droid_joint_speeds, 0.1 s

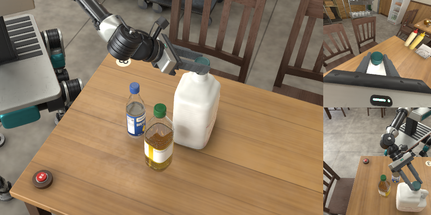R joints -37 74 -28 37 -89 -63 -95, 646 559 318, 4 85 -52, 100 -5 1, 47. Torso joints 276. Camera 1453 68 1205, -59 27 -76, 39 92 2

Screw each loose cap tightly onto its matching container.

[0.08, 0.00, 0.28, 0.38, 0.37, 0.03, -0.66, 0.71, 0.001]
